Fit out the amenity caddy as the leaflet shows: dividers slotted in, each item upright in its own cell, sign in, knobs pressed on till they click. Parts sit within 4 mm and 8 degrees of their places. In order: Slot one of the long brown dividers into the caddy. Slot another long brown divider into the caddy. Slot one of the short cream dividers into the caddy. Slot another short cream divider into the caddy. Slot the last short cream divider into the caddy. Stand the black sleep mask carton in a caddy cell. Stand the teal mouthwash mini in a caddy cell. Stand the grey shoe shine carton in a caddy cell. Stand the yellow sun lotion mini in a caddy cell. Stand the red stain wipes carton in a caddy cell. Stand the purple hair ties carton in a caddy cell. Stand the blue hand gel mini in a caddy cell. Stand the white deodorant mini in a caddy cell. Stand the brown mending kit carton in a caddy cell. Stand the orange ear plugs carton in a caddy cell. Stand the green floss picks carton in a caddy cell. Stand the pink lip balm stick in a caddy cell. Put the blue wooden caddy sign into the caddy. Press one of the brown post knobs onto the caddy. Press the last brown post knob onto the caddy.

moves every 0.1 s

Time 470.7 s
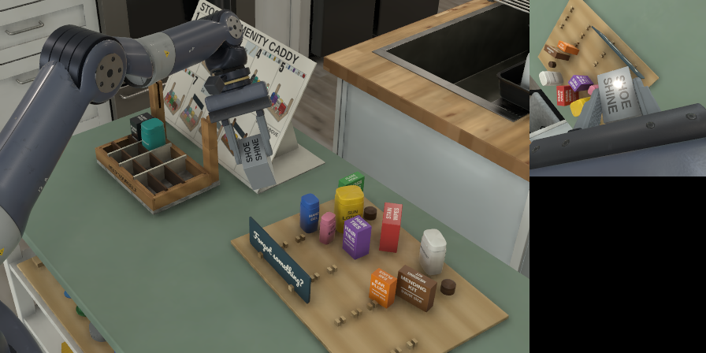C536 R494694530529583452404525485045e436623487

R476496501477471506500
R478497501478474506500
R480497501481477505500
R483497500484482504500
R487497500487487503500
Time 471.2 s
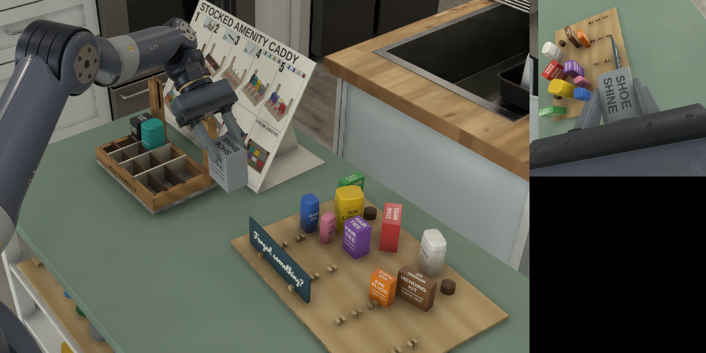C536 R484692531545568441418505443045e426623493

R493498500492493502500
hold
hold
hold
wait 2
R500500497
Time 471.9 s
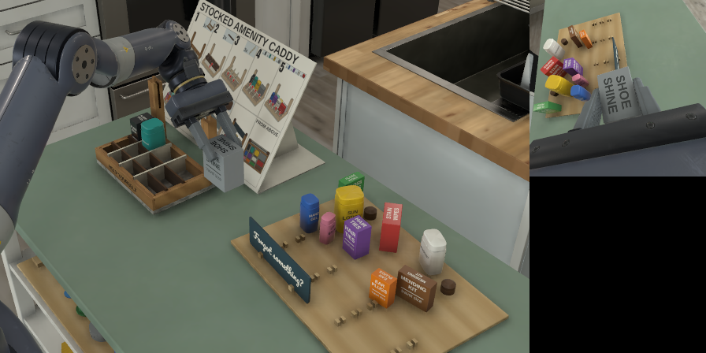C536 R483692532547564440422499438045e425624494

hold
hold
hold
R500499498 B500503500
B500514500
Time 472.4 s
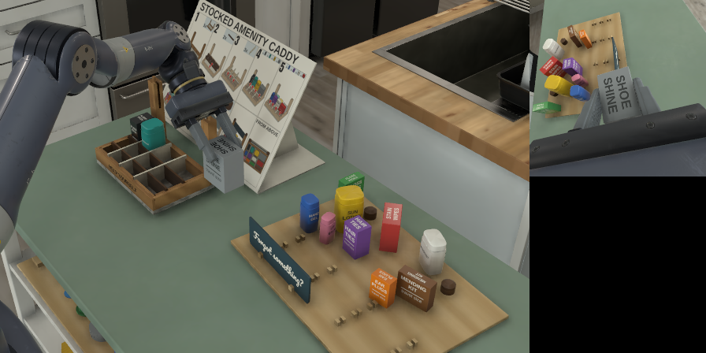C536 R483692532547564440421499438045e425624494

B500529500
B500542500
B500552500
B501557500
B501557500
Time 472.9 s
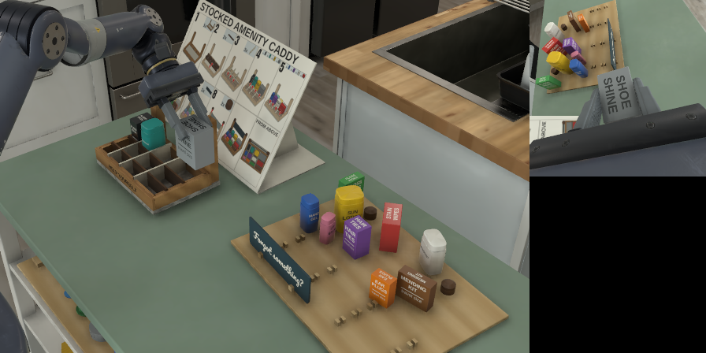C536 R466692553547564440421499438045e410624512

B500552500
B500544500
B500533500
B500519500
hold
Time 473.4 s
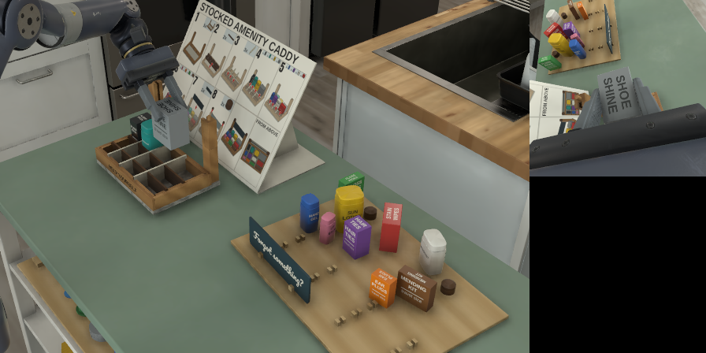C536 R455692567547564440421499438045e397624529

hold
hold
hold
hold
hold
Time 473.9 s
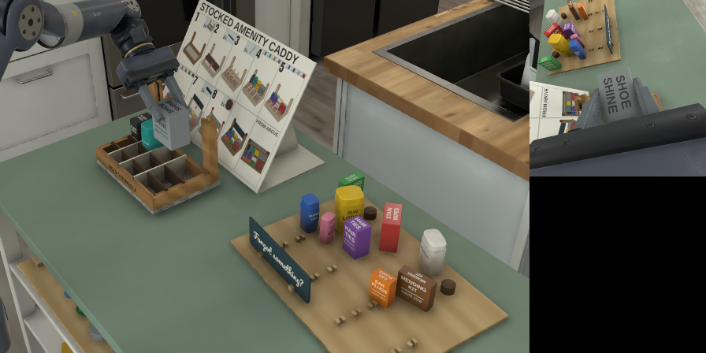C536 R455692567547564440421499438045e397624529

hold
R504500504
R507501510
R508506512
R508509510
R506511507
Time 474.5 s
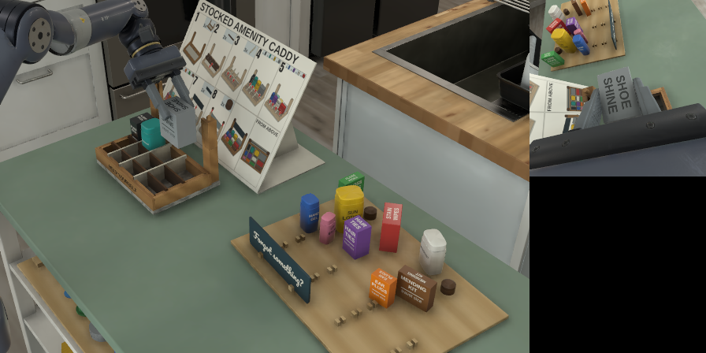C536 R458695572547564439421499438045e399632532

R503510503
R501505501
hold
R500499499501500500500
hold
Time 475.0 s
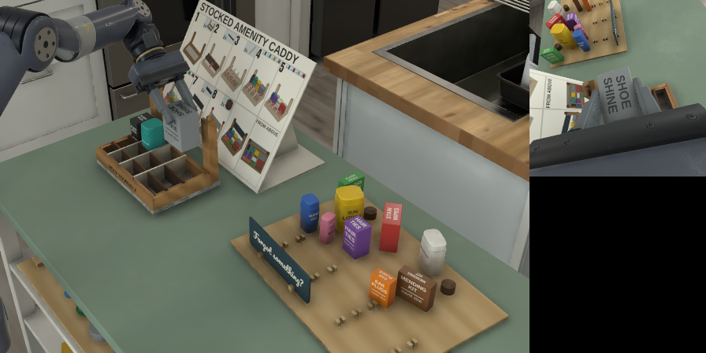C536 R459698573547564440421499438045e400636534

R500499498
hold
R500501498
R500510499
R499521499
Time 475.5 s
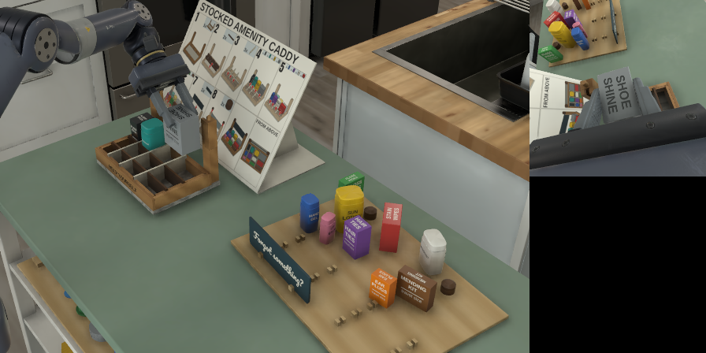C536 R459701573547565440421500438045e400636534

R499532499
R499537498
R500535498
R500529498
R500522499
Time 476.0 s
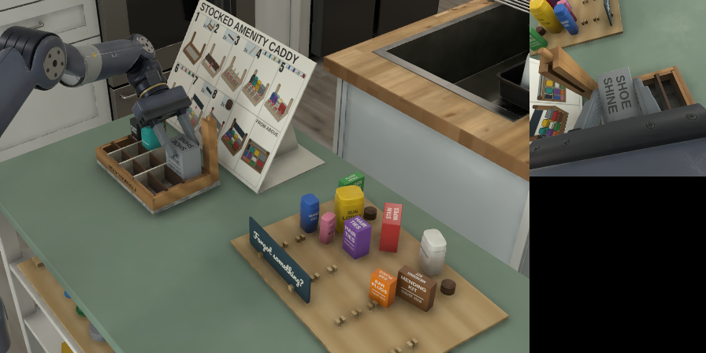C536 R459720573547565440421500438045e401646537

R500515499
R500507499
hold
hold
R499499499500500500506
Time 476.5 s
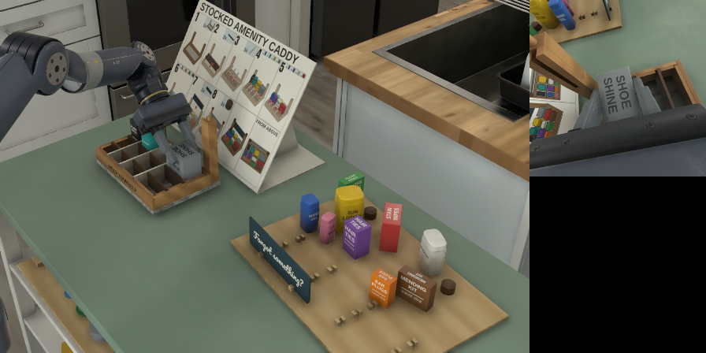C536 R459723573547565440421500438045e401649537

hold
hold
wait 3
R500497498
R500487498
R501475498
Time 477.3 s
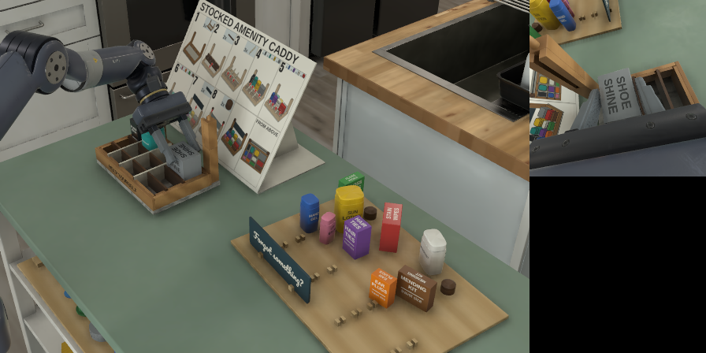C536 R459722573547565440421499438051e401647537

R500462499
R500454498
R501453498
R504459497500499500500
R512467495501497501500
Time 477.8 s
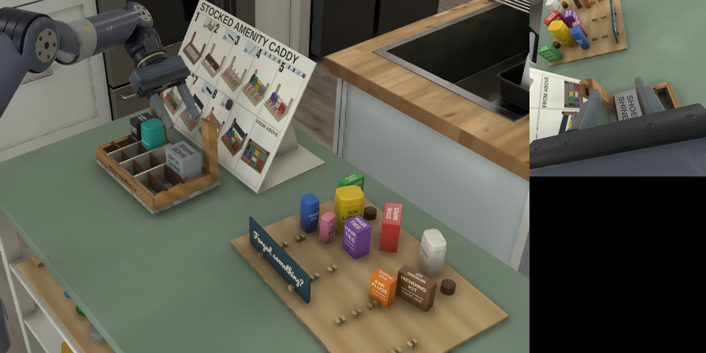C536 R460699573547565440422500437051e400635533

R522473492501494501500
R535479488502490502500
R546484485503486503500
R554492482504483504500
R557498482504481504500
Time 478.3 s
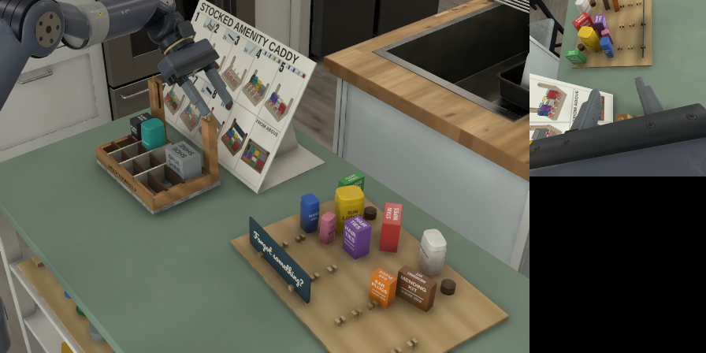C536 R480689567555570454437499423051e407623523

R559500481504479505500
R558501481504479505500
R555501481503479505500
R552501481503479506500
R550500479503479506500
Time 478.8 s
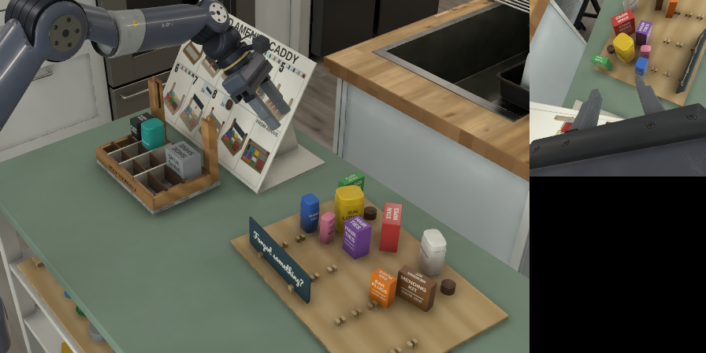C536 R511690557560578481471499404051e420619510

R547501478502479506500
R545507477501478506500
R541513478501479506500
R536521478500481505500
R530527479500483505500
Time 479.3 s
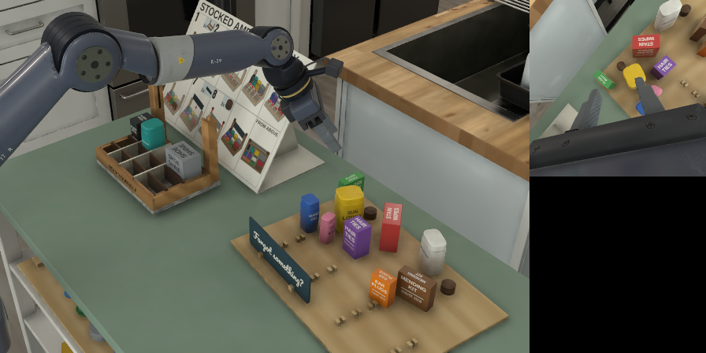C536 R533694547554584503506500400051e434626498

R521532483500487504500
R515533487500491502500
R508528493500495501500
R503522496
R500512499500499500500
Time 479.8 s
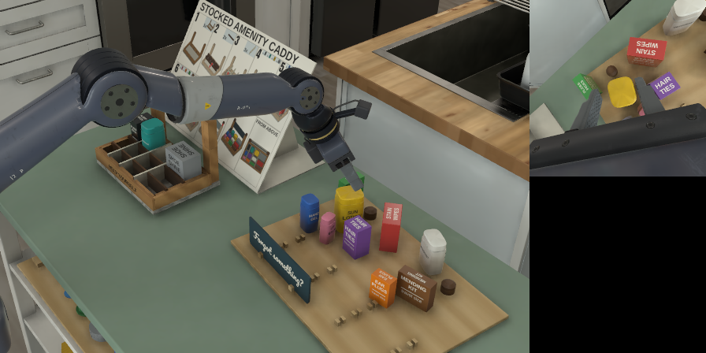C536 R543712540548587512523501403051e442637495

hold
hold
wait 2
R498499500
R498499501
hold
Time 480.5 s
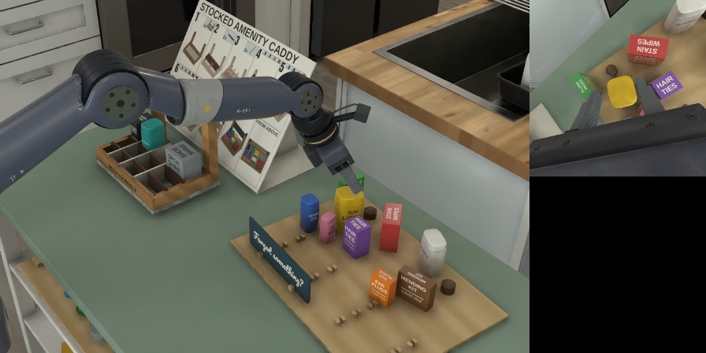C536 R542713540548587512524501403051e442637495

hold
hold
R499499499500500500506
hold
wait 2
R499504499
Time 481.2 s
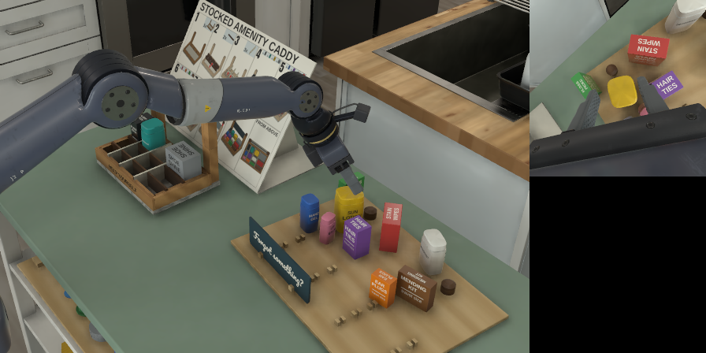C536 R542713540548587512524500403057e442637495

R499514498500500499500
R499520498
R499519499
R500512499
hold
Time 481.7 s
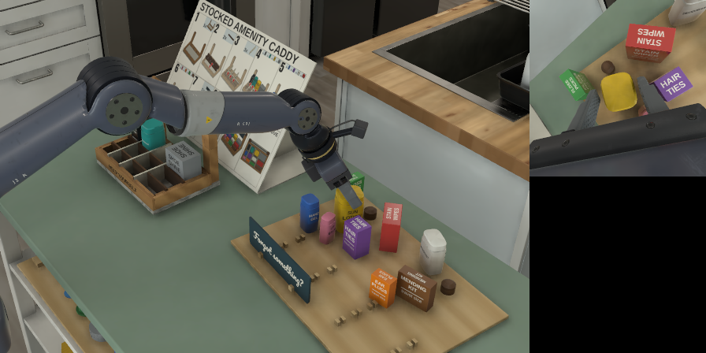C536 R542721540548587512524500403057e443641495

R499500499
hold
hold
R500499500500500500497
hold
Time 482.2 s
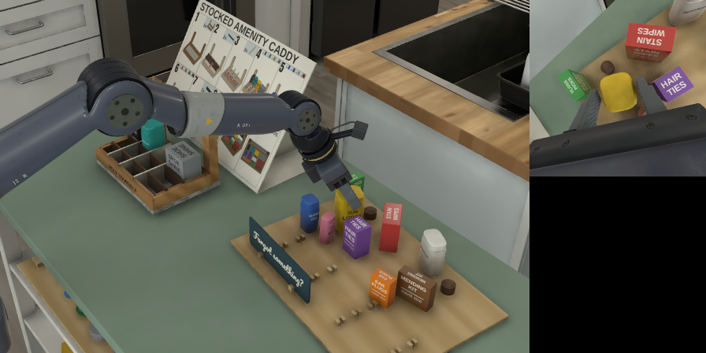C536 R542722540548587512524500403054e443641495

R499499499500500500497
hold
R499499499500500500497
hold
R499499500500500500497
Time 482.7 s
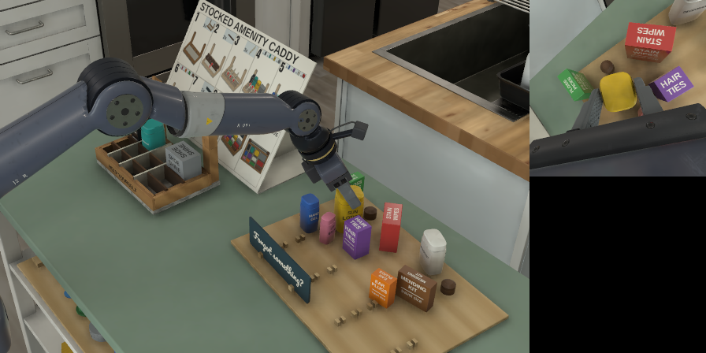C536 R542722539548587512524500403046e443641495

hold
R499499499500500500497
hold
R499493499
R499483500
R497470501500502500500
